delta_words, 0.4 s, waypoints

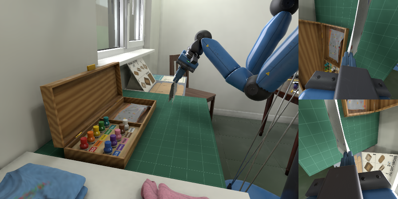R 183 205 1110, -46 88 10, -86 -47 18, 2. L 143 208 921, -45 89 10, 86 46 -20, 2. Base. Camera 391, 1 33 95, 100 -4 0

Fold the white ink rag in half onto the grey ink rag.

R left 43 near 65 tipright 1 close 2 L left 44 up 1 near 65 tipaway 0 close 2 B500500500
